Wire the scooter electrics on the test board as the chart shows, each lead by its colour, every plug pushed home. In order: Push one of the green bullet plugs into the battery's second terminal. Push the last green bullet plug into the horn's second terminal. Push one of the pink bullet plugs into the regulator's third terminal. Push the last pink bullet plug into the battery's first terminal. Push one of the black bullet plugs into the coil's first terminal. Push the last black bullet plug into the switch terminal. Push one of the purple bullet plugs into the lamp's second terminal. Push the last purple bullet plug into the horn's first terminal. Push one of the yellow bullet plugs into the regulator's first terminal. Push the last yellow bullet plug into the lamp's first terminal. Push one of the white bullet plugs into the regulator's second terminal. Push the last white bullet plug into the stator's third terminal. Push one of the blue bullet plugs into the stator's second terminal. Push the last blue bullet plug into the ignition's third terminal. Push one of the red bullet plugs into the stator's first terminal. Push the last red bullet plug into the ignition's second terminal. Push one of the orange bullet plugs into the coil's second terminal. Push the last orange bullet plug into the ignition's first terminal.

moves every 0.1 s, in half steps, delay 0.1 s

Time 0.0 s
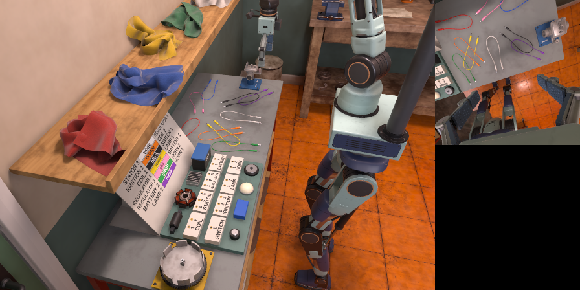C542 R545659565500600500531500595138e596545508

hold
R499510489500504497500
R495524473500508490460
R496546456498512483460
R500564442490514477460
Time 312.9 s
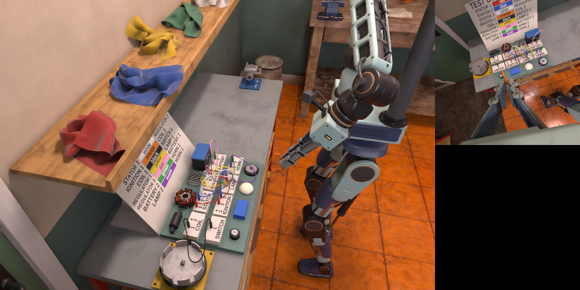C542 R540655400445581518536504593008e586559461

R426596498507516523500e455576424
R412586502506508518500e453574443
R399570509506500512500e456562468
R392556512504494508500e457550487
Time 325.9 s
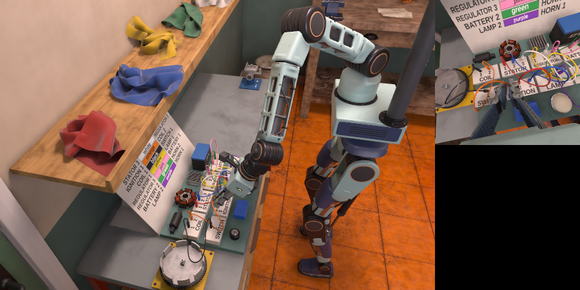C542 R495710415451586512524500597008e555586462

R504508498
R499506502
R496504502
R495504503
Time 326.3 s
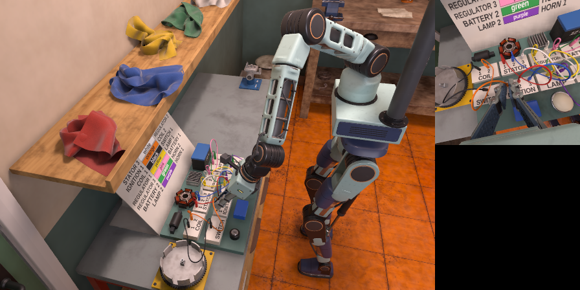C542 R495711415451586512524500597008e555586461

R496504502
R494506501
R496506502
R496506502
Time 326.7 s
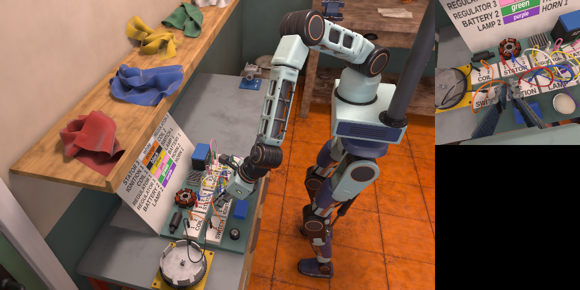C542 R494712416451586512524500597007e554587461

R496504502
R500500500
hold
hold
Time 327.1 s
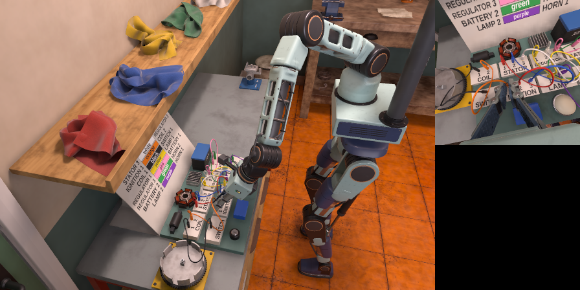C542 R494712416451586512524500597008e554587461

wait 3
R502502501
R503506500
R503508500501500498500
R503508500
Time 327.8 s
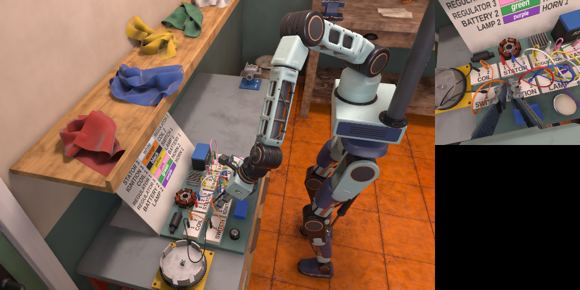C542 R494713416450586512524500597008e554588461

hold
R502506501
hold
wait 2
R503510500
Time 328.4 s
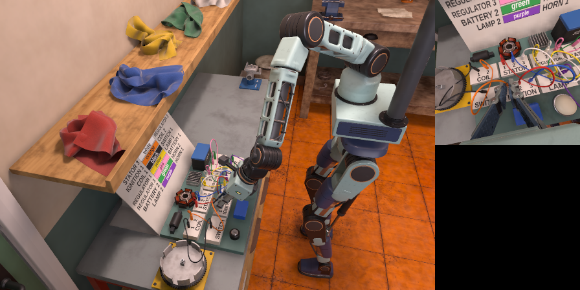C542 R494713416451586513524500597008e554588460

R501516498
R501518498
R500518500
R500522500
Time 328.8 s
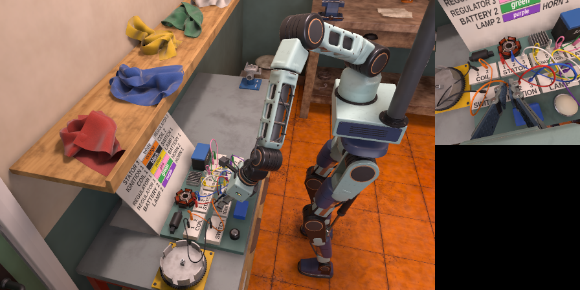C542 R494714416450586513524499597008e554589460

R503526500
R503526500
R503526500
hold
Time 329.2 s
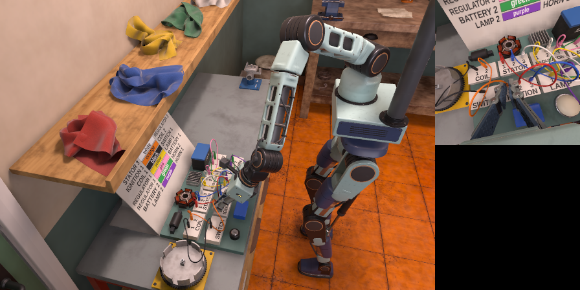C542 R494715416450585513525500597008e554590459

hold
R503514500
R503506500500500497514
R503504500500500497500
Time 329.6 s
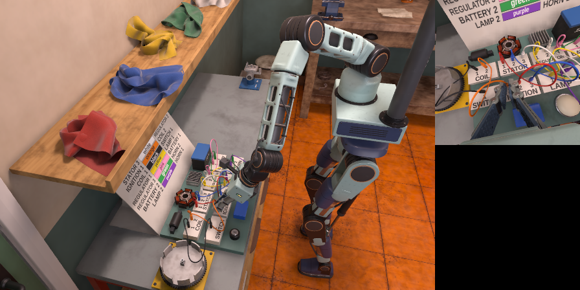C542 R494716416450586513525500597008e554590459

hold
hold
R500498500
hold
